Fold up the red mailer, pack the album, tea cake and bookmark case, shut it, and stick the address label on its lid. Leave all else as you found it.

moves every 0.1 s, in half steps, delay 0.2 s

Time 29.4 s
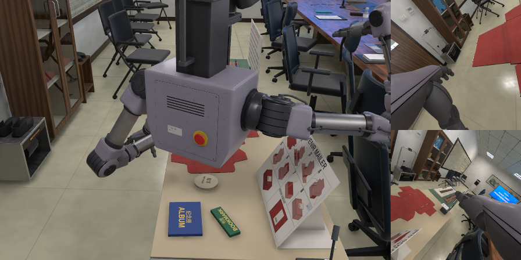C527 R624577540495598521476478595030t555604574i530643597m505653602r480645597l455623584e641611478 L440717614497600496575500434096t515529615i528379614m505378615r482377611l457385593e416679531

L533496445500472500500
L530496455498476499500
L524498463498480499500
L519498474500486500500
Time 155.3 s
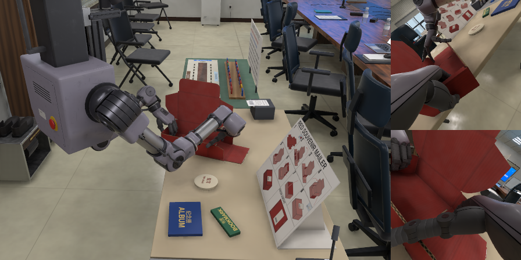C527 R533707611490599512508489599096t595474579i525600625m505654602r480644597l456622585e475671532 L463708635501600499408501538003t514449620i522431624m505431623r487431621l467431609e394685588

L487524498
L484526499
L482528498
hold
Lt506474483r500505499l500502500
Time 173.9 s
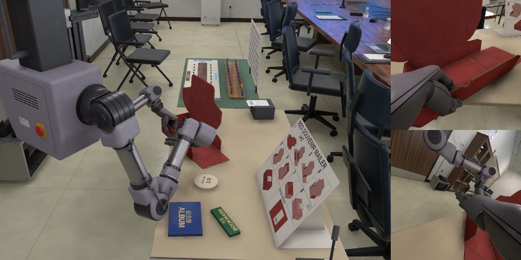C527 R483699572487598518445478581030t555604574i530643597m505653602r480644597l456622585e462688485 L470708638502590456406486468000t515462624i521449625m505450624r489452621l472452610e400664588

R488556497 L499514497
R494522498 Lr500503499
hold
hold
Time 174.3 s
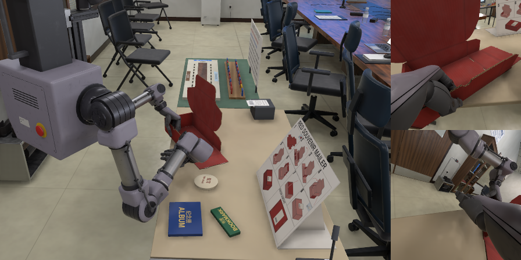C527 R479716572486597517441478577030t555604574i530643597m505653602r480644597l456622585e453690486 L472708640499590456404486475000t515462624i521449625m505451624r489453621l472452610e401660592

hold
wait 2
R503498499
hold
L498512496
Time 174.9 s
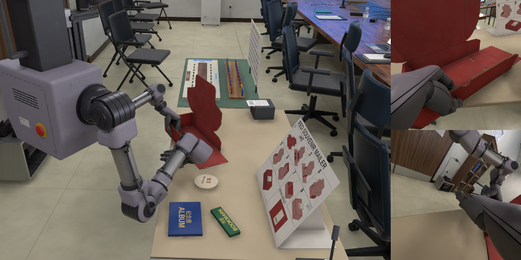C527 R479716572486598517441478578030t555604574i530643597m505653602r480644597l456622585e453690486 L472708640499590456404486475000t515462624i521449625m505451624r489453621l472452610e401660592

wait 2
L498506496
L498500496
L499500497499508502500
R498500499 L501502498500516500500
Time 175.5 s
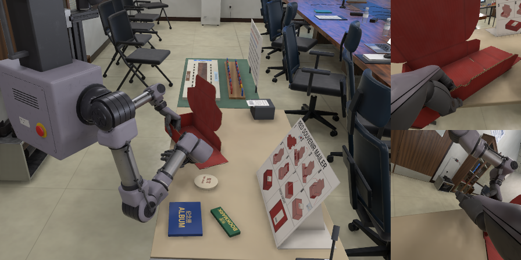C527 R480716572486598518441478578030t555604574i530643597m505653602r480644597l456622585e454690486 L472708640498590456404486475000t515462624i521449625m505450625r489452621l472452610e401660592

L502506501500512500500
L500512500
L498512499
hold
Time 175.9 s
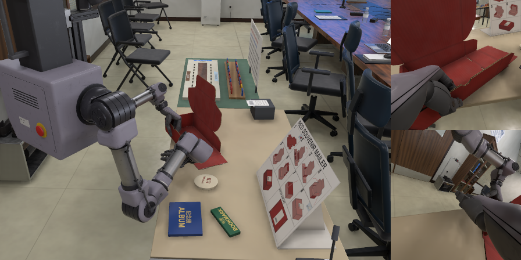C527 R480716572486598518441478578030t555604574i530643597m505653602r480644597l456622585e453690486 L472708640495590456403486482000t516462624i521449625m505451624r489453621l472452610e402657595

hold
R524520506502492501500
R551536514502486501500 Lt504463479
R566528524500488500500 L499512497
R560508530500492500500
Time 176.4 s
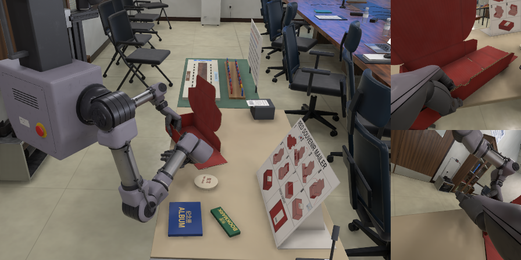C527 R481717573486597518439477576030t555604574i530643597m505653602r480644597l456622585e455690486 L472708640496590456403487482000t516462624i521449625m505451624r489453621l472452610e402657595

R557502533500492500500
R559500534498494499500
R559498538498496499500
R553498540500496500500
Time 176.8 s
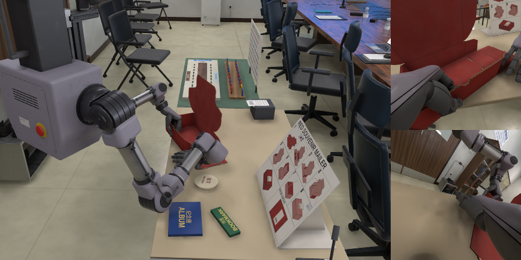C527 R494721578484597517434477571030t555604574i530643597m505653602r480644597l456622585e468686495 L472708640496590456403487482000t516462624i521449625m505451624r489454621l472452610e402657595

R552500541501496498500
R554500542501496498500r500500501
R552500541500496500500
R549500542498496499500m500499501r500501500
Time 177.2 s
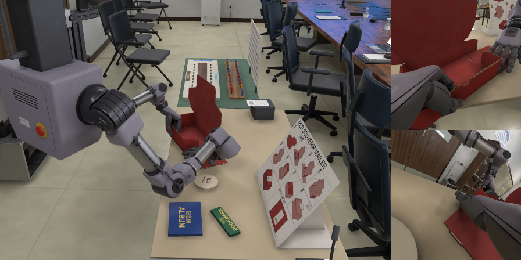C527 R506721586483597516431477568030t555604574i530643597m505653602r480644598l456622585e477680507 L472708640496590456403487482000t516462624i521449625m505451624r489454621l472452610e402657595

R534500546498494499500
R514500552501492498500m500501500
R493500555501492498500
R476500558498492499500
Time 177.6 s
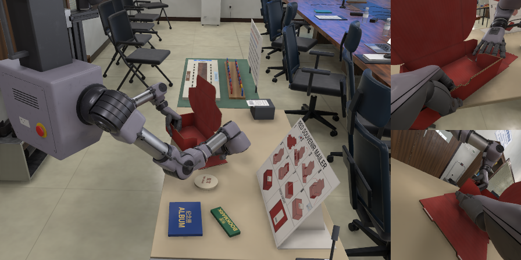C527 R515721595483597515428477566029t555604574i530643597m505652603r480645598l456622585e485670521 L472708640496590456403486482000t516462624i521449625m505451624r489454621l472452610e402657595

R464500555498490499500m500499501
R458500546501490498500m500500499
R454500530m500499501
R457500515500496500500i500501498m500501499 Lt503463479m500510494
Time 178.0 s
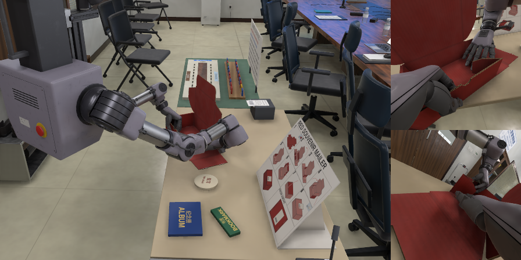C527 R512721607482597514424477561030t555604574i530643597m505653603r480645598l456622585e485661534 L472708640496590456403486482000t516462624i521449625m505451624r489454621l472452610e402657595

R471502500
R494500498i500501499
R525502490500504500500i500501499
R549502480500508500500
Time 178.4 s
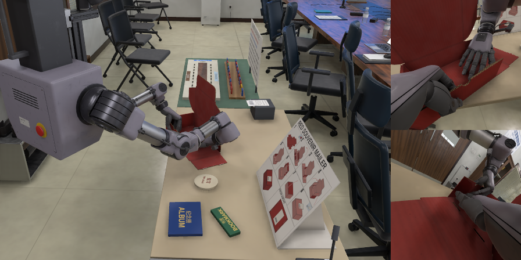C527 R504721611482597514422477558029t555604574i530643597m505653602r480645598l456622585e480662537 L472708640496590456403486482000t515462624i521449625m505451624r489453621l472452610e402657595

R557500456498512499500
R546500434500516500500
R538502417500522500500
R535502410500524500500i500500501m500501498
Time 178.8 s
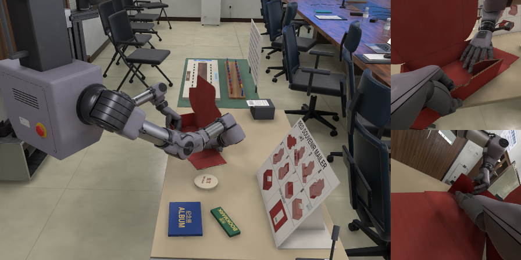C527 R512720607483597514425478562030t555604574i530643597m505654602r480645598l456622585e484662534 L472708640495590456403486482000t515462624i521449625m505451624r489453621l472452610e402657595

R537500419499528502500
R540498428499532502500m500500499
R542496436500536500500i500501499m500499501
R542494444502536501500 L498512496499500502500
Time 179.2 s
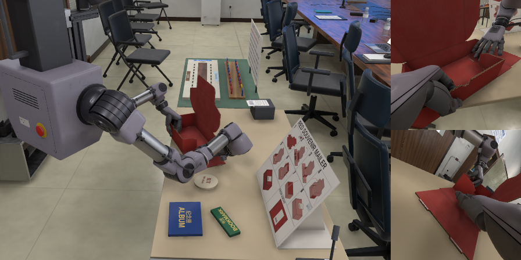C527 R520720591486598517437478575030t555604574i530644597m505654601r480645598l456622585e485673513 L472708641496590456403486482000t515462624i521449625m505451624r489453621l472452610e402656595

R551496459502536501500i500501498
R564496480500534500500
R576498512500528500500r500497503
R576500540500520500500i500501498r500500499
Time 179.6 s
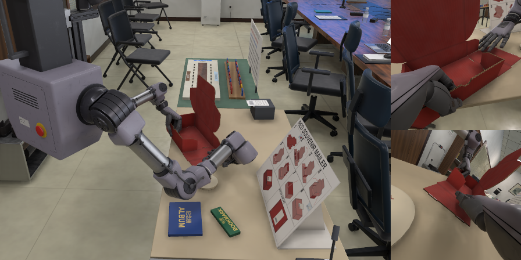C527 R529719580490597520459477588030t555604574i530644596m505653602r480645598l456622585e487676496 L472708640495590456402486483000t515462624i521449625m505451624r489453621l472452610e402656595

R545504570i500501498r500501499
R501508579499498497500i500502497
R464510565499490497500i500502497
R449506541499488497500r500501499 L496512495
